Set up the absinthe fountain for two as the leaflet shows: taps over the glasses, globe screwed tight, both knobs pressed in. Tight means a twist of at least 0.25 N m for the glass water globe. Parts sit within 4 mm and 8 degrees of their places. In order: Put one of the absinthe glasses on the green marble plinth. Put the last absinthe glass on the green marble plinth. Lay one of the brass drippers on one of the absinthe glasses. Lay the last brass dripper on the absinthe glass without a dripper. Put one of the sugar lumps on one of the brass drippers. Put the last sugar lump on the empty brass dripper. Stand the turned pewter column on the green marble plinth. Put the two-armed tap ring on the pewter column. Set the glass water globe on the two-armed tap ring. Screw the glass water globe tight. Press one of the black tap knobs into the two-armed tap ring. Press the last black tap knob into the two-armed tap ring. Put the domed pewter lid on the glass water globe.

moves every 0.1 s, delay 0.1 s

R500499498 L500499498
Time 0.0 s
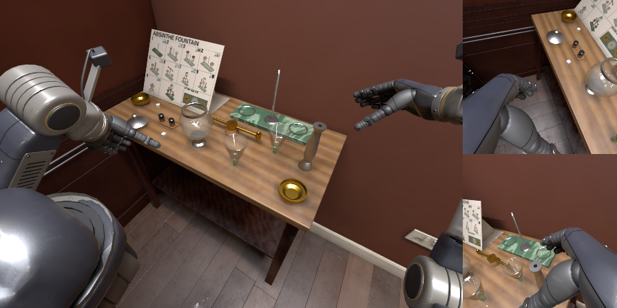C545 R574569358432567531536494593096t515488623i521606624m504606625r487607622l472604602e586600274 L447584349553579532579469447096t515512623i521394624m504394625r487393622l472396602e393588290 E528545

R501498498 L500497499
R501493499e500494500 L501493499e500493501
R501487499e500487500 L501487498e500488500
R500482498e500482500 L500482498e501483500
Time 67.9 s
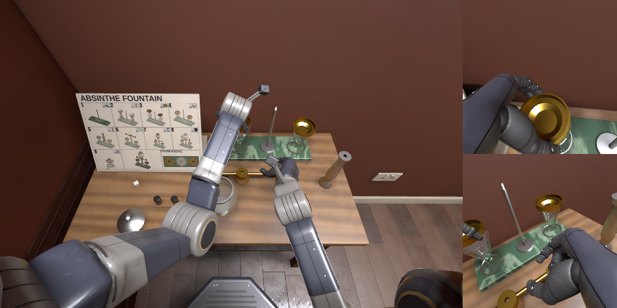C554 R531646347455571555577500564017t515524624i515569625m506544574r490540566l479539560e552631228 L508641393530594517549501413082t515502625i524406625m506405626r490458556l478458551e479614289 E500554

L500501499
L501503499
L501506499
L501507499
L500507499
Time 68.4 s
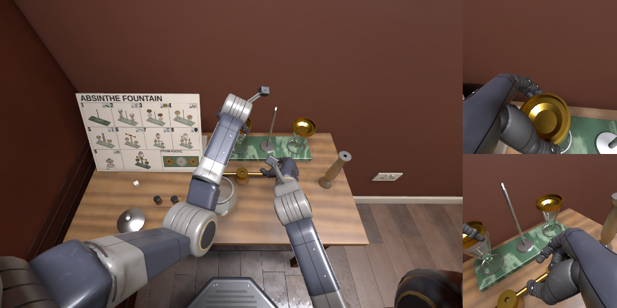C554 R530646347455571555577500564017t515524624i515569625m506544574r490540566l479539560e552631228 L508643393530594517549500413082t515502625i524406625m506405626r490458556l478458551e479614288 E500554

L499507499
L499505499t502486501i500510500m499505500r500499500
L500503499
hold
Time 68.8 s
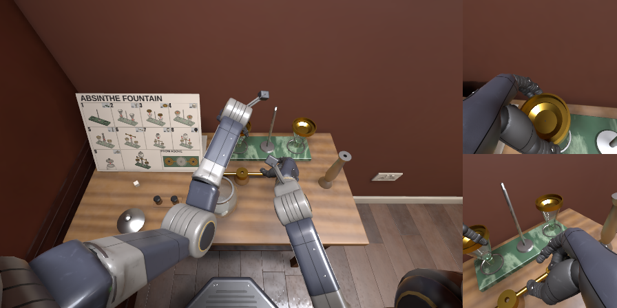C554 R530646347455571555577500564017t515524624i515569625m506544574r490540566l479539560e552631228 L508646393530594517549500413081t515502625i524406625m506405626r490458556l478458551e478614288 E500554

hold
L499499499
hold
Lt500489501i500507501m500503500
Lt500496500i500502500m500501500
Lt500501500i500499500m500499500
Lt500502500i500498500m500498500
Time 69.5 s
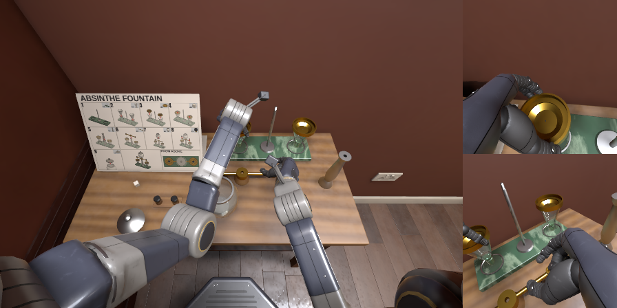C554 R530646347455571555577500564017t515524624i515569625m506544574r490540566l479539560e552631228 L508647393530594517549500413083t516503624i524406625m506405625r490457556l478458551e478614288 E500554

Lt500503500i500497500m500497500
Lt500504500i500496500m500495500
Lt500506499i500491500m500492500r500501502l500502504
Li499493500r500502506l500501503
Lr500501504l501502506
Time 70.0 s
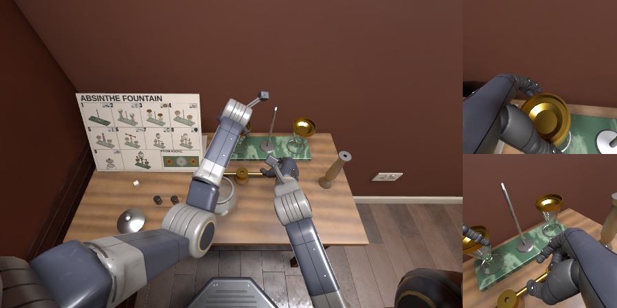C554 R530646347455571555577500564017t515524624i515569625m506544574r490540566l479539560e552631228 L508647393530594517549500413096t516510624i525396625m506397626r490458557l478460553e478614288 E500554

Lt499501500l501501504
Lr500500502l500500503
Ll500500502
Lr500500502l500500502
Lr500500502
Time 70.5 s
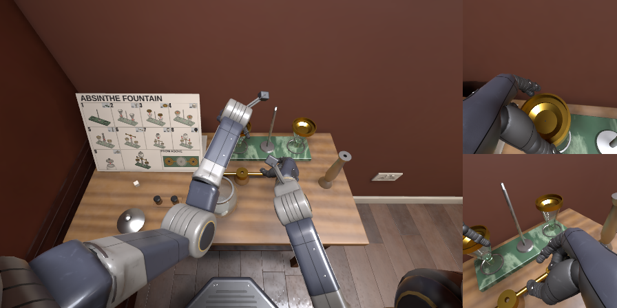C554 R530646347455571555577500564017t515524624i515569625m506544574r490540566l479539560e552631228 L508647393530594517549500413096t515511623i524395625m506396626r490459563l478461558e478614288 E500554

Lr500500502
Lr500500502
hold
Lr500501501
L497493497r500501501
L494485495t500497501i500503501m500502500
L489478488501499499500t500496501i500502501
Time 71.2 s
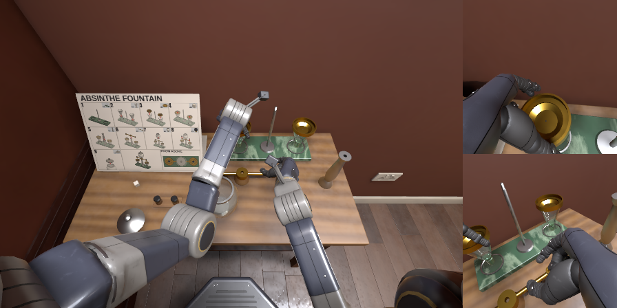C554 R530646347455571555577500564017t515524624i515569625m506544574r490540566l479539560e552631228 L508646393530594517549501413096t515511623i524395625m506396626r490460566l478461559e478614288 E500554

L482474480502497499500t500498501i500502501
L475476471502494499500
L470480464502492499500
L466484463503491498500
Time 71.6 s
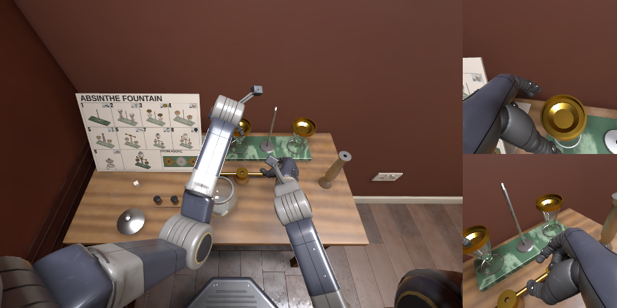C554 R530646347455571555577500564017t515524624i515569625m506544574r490540566l479539560e552631228 L500635385530593521554502416096t515509624i524398626m506397626r490460566l478461559e476619282 E500554

L464487464503490498500e487516472
L461491466503489498500
R501498500 L458494469504488498500
R506491502499500499500 L456497472504487498500
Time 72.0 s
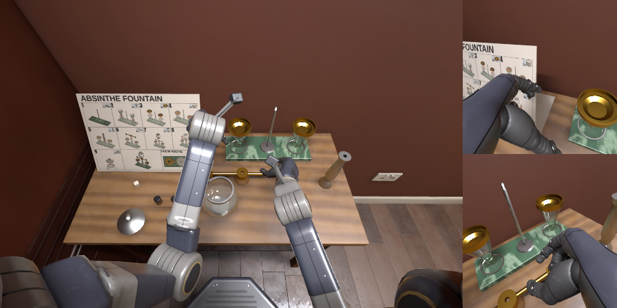C554 R530646348455571555577500564017t515524624i515569625m506544574r490540566l479539560e552631228 L485630370529591531566504425096t515509624i524398626m506397626r490460566l478461559e469627270 E500554

R508483504499499497500 L455498474504487498500
R491481504498493493500 L454500475504487498500
R469484503497488491500 L454500475504487498500
R454489501497485490500 L454500475505486498500
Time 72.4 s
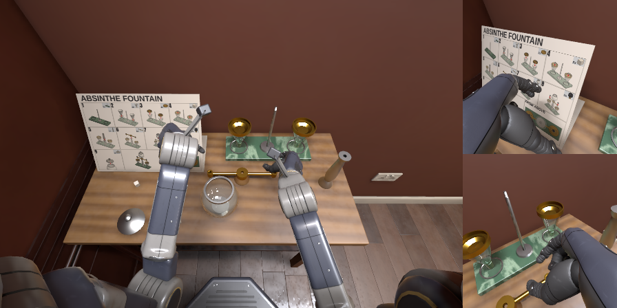C554 R531641349457574551574497567017t515524624i515569625m506544574r490540566l479539560e553632234 L465629359525587542579506439096t515509624i524398625m506397626r490460566l478461559e459632258 E500554

R447494499497484490500 L455501476505486497500
R445496498497484491500 L455501476504487497500
R446496497497484491500 L455500475504487498500
R446496497496484491500 L455500475504487498500
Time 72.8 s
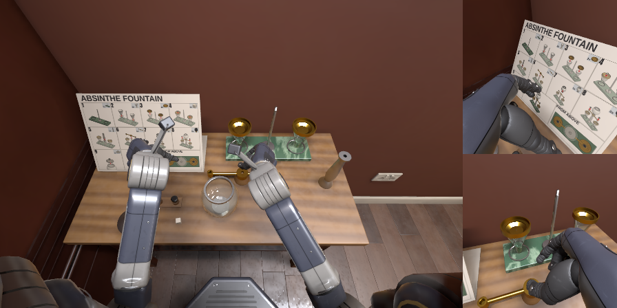C554 R509638349458583537555491583017t515524624i515569625m506544574r490540566l479539560e555634249 L444629349519583553590506458096t515509624i524398625m506397626r490460566l478461559e449634246 E500554

R446496498496484491500e493492550 L456500476505487498500
R446496498497484491500 L456500476505487498500
R447497496497484491500 L456500477504487498500
R449501492497484491500 L454501479504486498500
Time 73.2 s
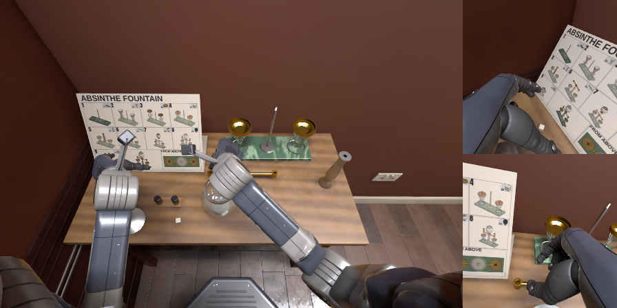C554 R485637348463590523532489594017t515524624i515569625m506544574r490540566l479539560e552630270 L424629339510578561597505477096t515509624i524398625m506397626r490460566l478461559e441632234 E500554

R454507487497485491500 L453500483505486498500e499497489
R462516478496485491500 L453500492505486497500e507502504
R471525471496486491500 L455500499505486497500e516506519
R482532466497488491500 L464500503504488498500
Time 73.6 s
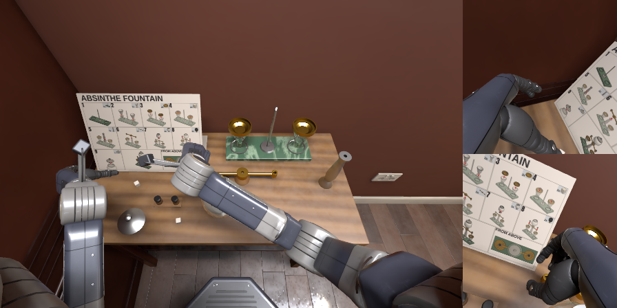C554 R465641342474596510508492599017t515524624i515569625m506544574r490540566l479539560e544625282 L402629333500574568600502498096t515509624i524398625m506397626r490460566l478461559e441631230 E500554

R490535463498490492500 L476499503503492499500
R493536461498490492500 L489499502
R494535462497491492500 L498499500500499501500
R495528469498493494500 L500499498500499501500
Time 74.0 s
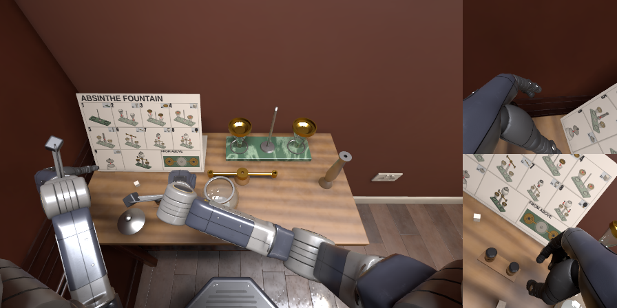C554 R458657326486599502490496599017t515524624i515569625m506544574r490540566l479539560e542627277 L390629335493570571599499510096t515508624i524398625m506397626r490460566l478461559e447633238 E500554

R497520478499495496500
R499510489
R500503496499499500500
R501499499
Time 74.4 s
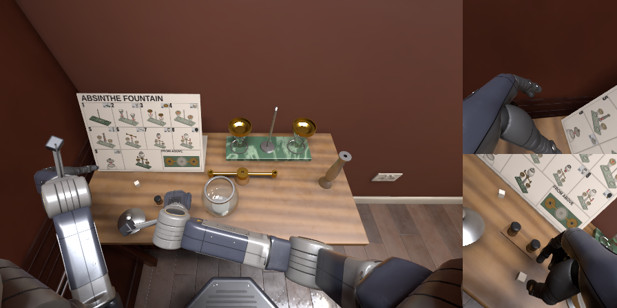C554 R457666316493600499482499598017t515524624i515569625m506544574r490540566l479539560e542628275 L390629335492570571599500511096t515508624i524398625m506397626r490460566l478461559e447633238 E500554

hold
hold
hold
L502499499
R502499499 L503499499
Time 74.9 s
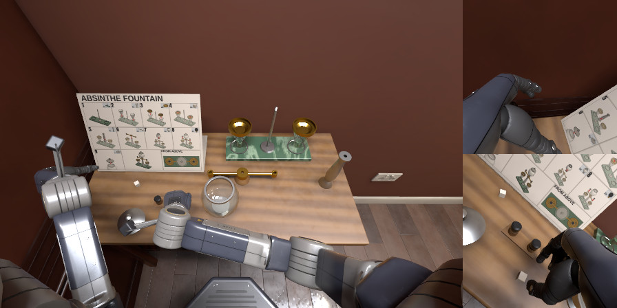C554 R457666316493600498481500598017t515524624i515569625m506544574r490540566l479539560e542628275 L390629335492570571599500511096t515508624i524398625m506397626r490460566l478461559e447633238 E500554

hold
hold
hold
R501505499
R501512499
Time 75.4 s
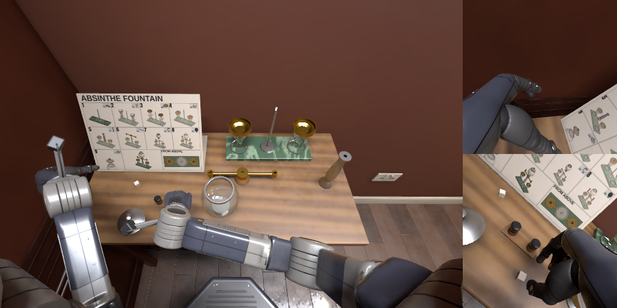C554 R457666316493600498481500598017t515524624i515569625m506544574r490540566l479539560e542628275 L390629335492570571599500511096t515508624i524398625m506397626r490460566l478461559e447633238 E500554

R500519499500499500500
R500523499
R500522498e501500501
R500518498501500500500
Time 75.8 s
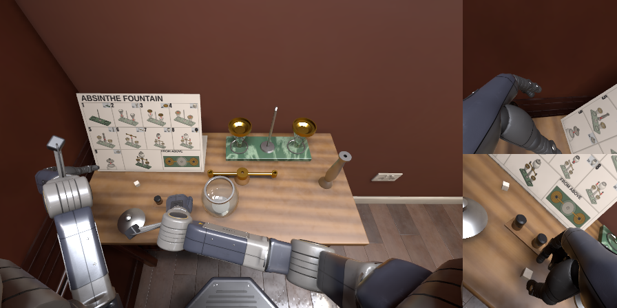C554 R457674316493600498481501598017t515524624i515569625m506544574r490540566l479539560e543628273 L390629335492570571599500511096t515508624i524398625m506397626r490460566l478461559e447633238 E500554

R500512500
R500507499
hold
R501500499
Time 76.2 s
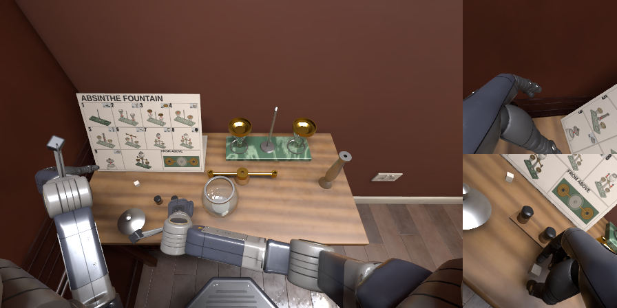C554 R456680316493600499481500598017t515524624i515569625m506544574r490540566l479539560e543628274 L391629335492570571599500511096t515508624i524398625m506397626r490460566l478461559e447633238 E500554

Rt500505500i500497500
Ri500496500
Rt500505500
Rt500505500i500496500
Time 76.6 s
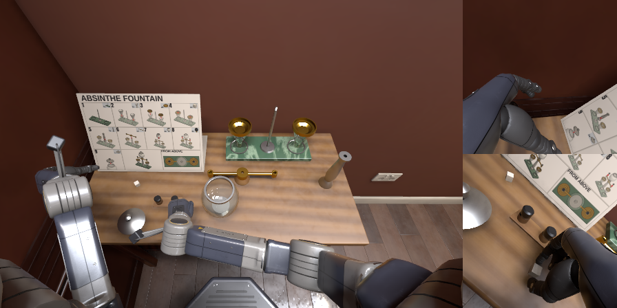C554 R456680316493600499481500598012t515528624i516567625m506544574r490540566l479539560e543628274 L391629335492570571599500511096t515508624i524398625m506397626r490460566l478461559e447633238 E500554

Rt500504500i500496500
Rt500504500i500496500
Rt500504500i500496500
Rt500504500i500496500
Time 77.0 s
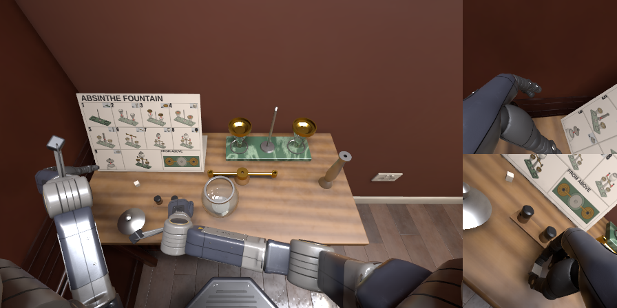C554 R456680316493600499481500598005t515533625i516562625m506544574r490540566l479539560e543628274 L391629335492570571599500511096t515508624i524398625m506397626r490460566l478461559e447633238 E500554

Rt500502499i500498499
Rt500506498i500494498m500500499r500500498l500500498
Rt501510497i502490497m500500497r500500497
Rt501511497i502490497l501500497
Rt501511497i502490497m500500497r500500497
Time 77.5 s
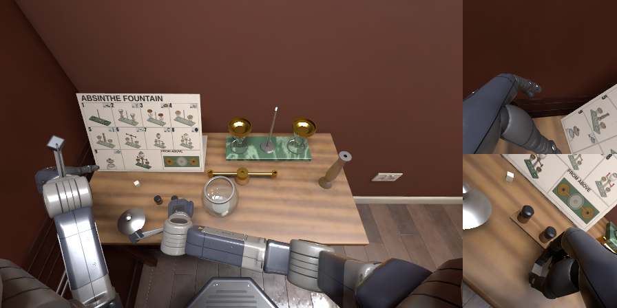C554 R456680316493600499481500598003t515534624i516561625m506544572r490540564l479539558e543628274 L390629335492570571599500511096t515508624i524398625m506397626r490460566l478461559e447633238 E500554

Rm500500497r500500497l501501497
Ri501489497m500500497 Li499499500m500507500
Rm500500497r500500497l500500498 Lt500502499i496498499m499529494
Rm500500497l500500498 Lt500503499i493498499m499552473
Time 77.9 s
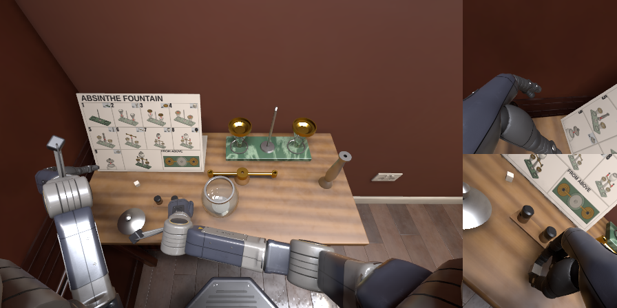C554 R456680316493600499481500598003t515535624i516561625m506544569r491540561l479540555e543628274 L391629335492570571599500511094t515508624i523397625m506402625r490460566l478461559e447633238 E500554

Rt501511496m500500497r500500497l500500498 Lt500504499i493497499m500547456
Li498496498m499527461
Rm500500497r499501498l500501498 Li498497499m501508476
Lm501503493
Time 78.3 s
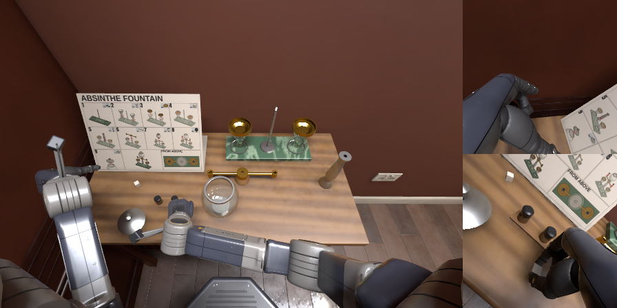C554 R456680316493600499481500598003t515535624i516561625m506544565r491540558l479540553e543628274 L391629335492570571599500511071t515512623i517397625m505455581r490460566l478461559e447633238 E500554

Li498497499m501501495
R501498499t501511497m500501499r500501499l500501499 Lt500496501i499504501
R501491499 Lt500488501i499512501
R501482500500499500500 Lt500487501
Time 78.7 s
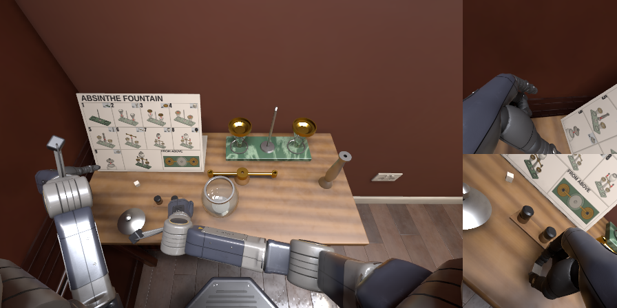C554 R456679316493600499481500598003t515535624i516561625m507545563r490541557l478542551e543628274 L391629335492570571599500511067t515510624i515398625m506457574r490460566l478461559e447633238 E500554

R504469505500496500500r500502499 Lt500487500i500512500
R507459510500493500500 Lt500488500i500512500
R510454514500490500500 Lt500487500i500512500
R512452517500488500500 Lt500487500i500512500
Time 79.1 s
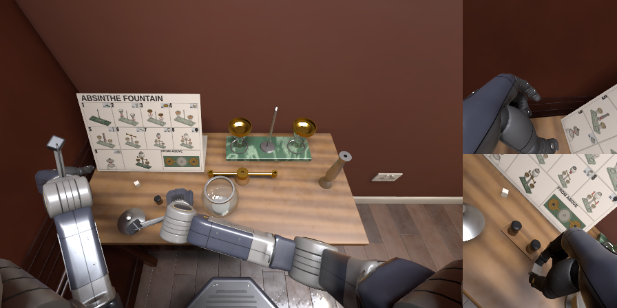C554 R458665319493600498473500596003t515535624i516561625m507545563r490543556l478542551e544628275 L391629335492570571599500511042t515493624i515415625m506457574r490460566l478461559e447633238 E500554

R513452518500488500500 Lt500489500i500512500
R516454519500488500500 Lt500491500i500510500
R522458521500490500500e509492519 Lt500493500i500505500
R529465523500494500500 Lt500501500i500503500
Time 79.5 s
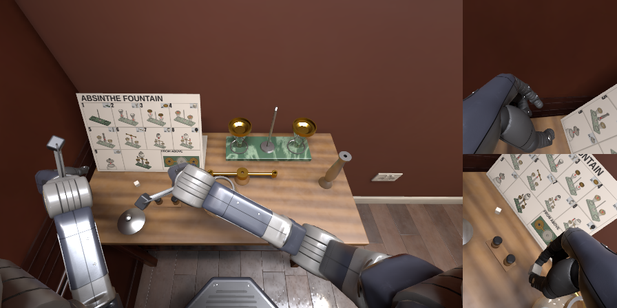C554 R465644328493600497456499590003t515535624i516561625m507545563r490543556l478542551e547626280 L390629335492570571599500511022t515479624i515429625m506457574r490460566l478461559e447633238 E500554

R537477525500499500500 Lt501495499i501508499m500500499r500500499l501500499
R543487525500503500500 Lt500499500i500502500m500499500r499500500l501500501
R546496524500505500500 Lt500493499i500506499m500500499r500500499l501500500
R546501524500507500500 Lt499500500i499497500m500500501r500500501l500500501
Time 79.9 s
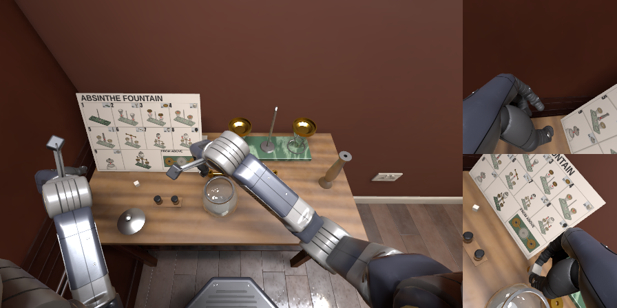C554 R482635339493600498456499590003t515535624i516561625m507545563r490543556l478542551e553625283 L390629335492570571599500511016t515476624i516433625m506457574r490460566l479461559e447633238 E500554

R546503524500508500500
R547504524500509499500
R547504524500509499500
R547503524500508500500
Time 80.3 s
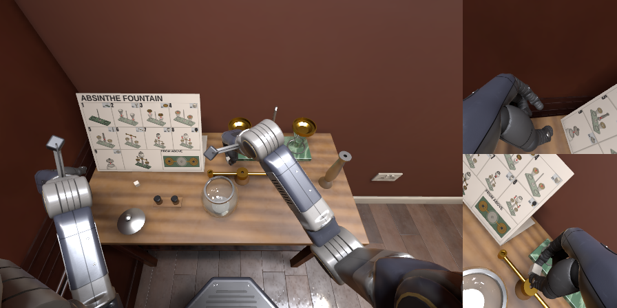C554 R502637350493600498467500595003t515535624i515561625m507545563r490543556l478542551e559627278 L390629335492570571599500511017t515476624i515431625m506457574r490460566l479461560e447633238 E500554

R547503523500508500500
R547503523500508500500
R546502524500508500500e513496504
R545501525500508500500
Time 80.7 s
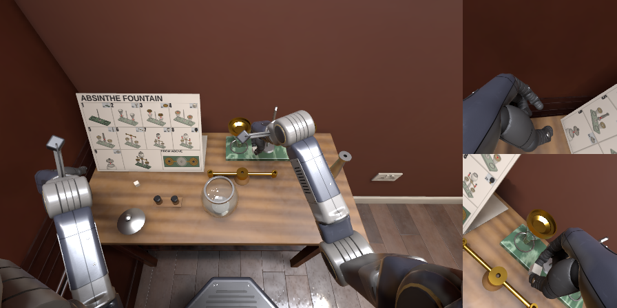C554 R523638361493600498479500598003t515535624i515561625m507545563r490543556l478542551e563627276 L390629335492570571599500511017t515476624i515431625m506457574r490460566l479461560e447633238 E500554

R545500527501508499500
R545499527501507499500
R544497528500507500500
R542495529500507500500
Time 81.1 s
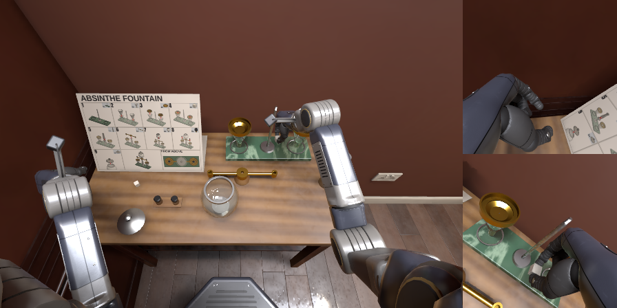C554 R543638373493600499490500600003t515535624i515561625m507545563r490543556l478542551e568624280 L390629335492570571599500511017t515476624i515431625m506457574r490460566l479461560e447633238 E500554

R542494530501507500500
R541495530501507500500
R539498528501506499500
R534501525501505500500
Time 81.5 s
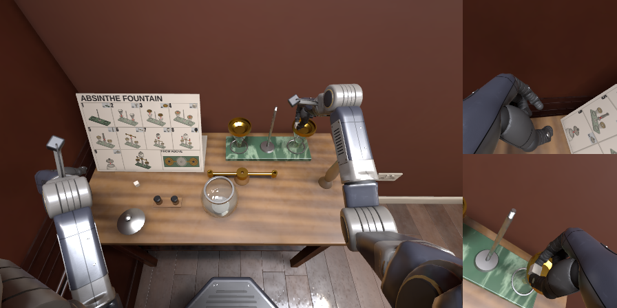C554 R562637387493600500501500600003t515535624i515561625m507545563r490543556l478542551e573618289 L390629334492570571599500511017t515476624i515431625m506457574r490460566l479461560e446633237 E500554

R520507514500503500500
R506511504
R500507499
hold
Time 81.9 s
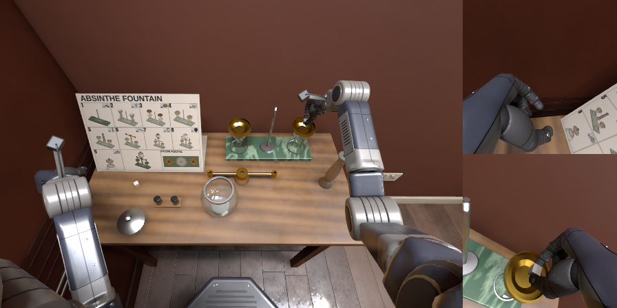C554 R569640392493600500504501600003t515535624i515561625m507545563r490543556l478542551e575614293 L390629334492570571599500511017t515476624i515431625m506457574r490460566l479461560e446633237 E500554

hold
hold
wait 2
R499500499
R498500499 L499500499
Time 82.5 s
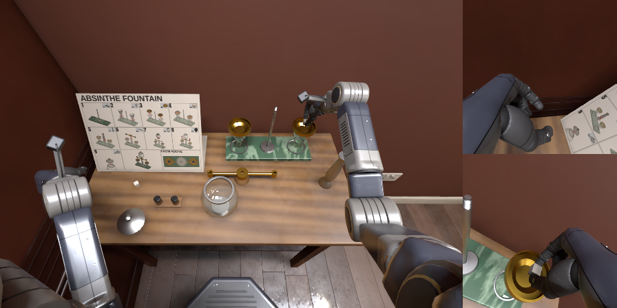C554 R569640392493600500504500600003t515535624i515561625m507545563r490543556l478542551e575614292 L390629334492570571599500511017t515476624i515431625m506457574r490460566l479461560e446633237 E500554

hold
hold
hold
R501501498501501500500
R501504498
